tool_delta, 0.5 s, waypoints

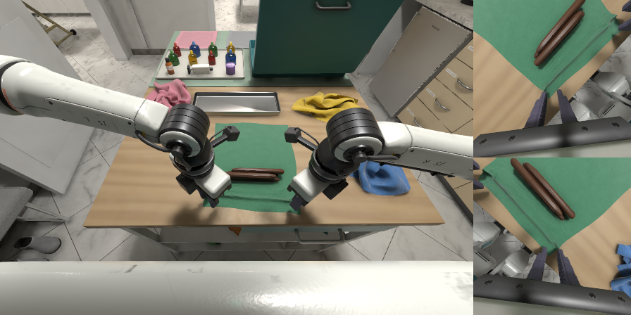R 167 447 171, 0 100 0, 81 0 59, 27. L -73 447 180, 1 100 0, 75 0 -66, 27. Base. Head 0 55. Camera 1310, 0 82 57, 100 0 0

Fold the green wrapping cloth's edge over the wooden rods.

R488497503500500422500 L486503503500499579500 B500500500
